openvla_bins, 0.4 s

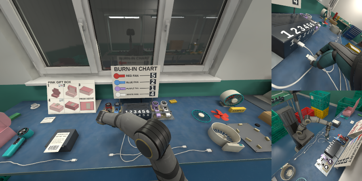R -67 252 643, 1 65 76, 100 -5 3, 5, tips 13 26 104, 13 50 105, 5 38 53. Base. Camera 618, 0 -85 -53

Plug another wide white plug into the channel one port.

126 116 154 125 131 127 0 129 134 125 129 121 125 128 128 128 128 128 128
